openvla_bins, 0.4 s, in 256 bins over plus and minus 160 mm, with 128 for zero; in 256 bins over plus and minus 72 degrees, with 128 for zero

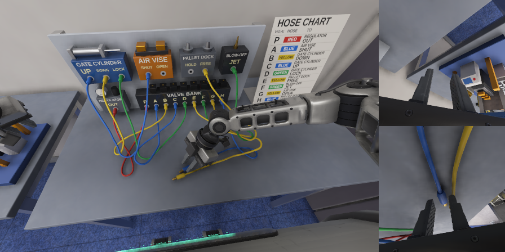R -6 140 508, -44 73 53, 49 69 -54, 25. L -495 4 422, -33 24 91, -74 53 -41, 30. Base. Head -7 52. Camera 514, 0 -62 -79

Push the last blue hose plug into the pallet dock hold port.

128 132 134 128 128 128 57 128 128 128 128 128 128 71 128 128 128 128 128
